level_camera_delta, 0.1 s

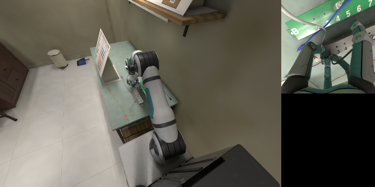R -70 740 688, 4 99 -12, -79 -4 -61, 3, tips 0 -9 132, 89 -29 145, 6 11 134, -5 4 129, -89 -29 145. Base. Head -25 51. Camera 780, 0 78 63, 100 0 0

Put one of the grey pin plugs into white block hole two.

R500502499500500500497t500508494i500500501m494489492r504498497l500500500 B500500500
